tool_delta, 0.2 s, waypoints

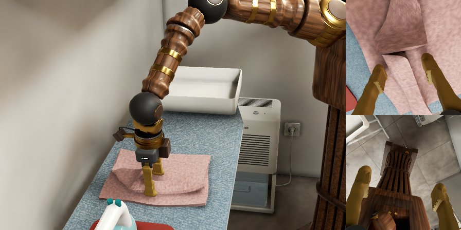R 388 373 1551, 0 100 0, 84 0 54, 100. L -76 673 914, 2 99 11, 22 -11 97, 60. Camera 1566, -2 48 88, 100 4 0

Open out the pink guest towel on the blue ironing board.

R500500500500500500500 L500499501501500499500
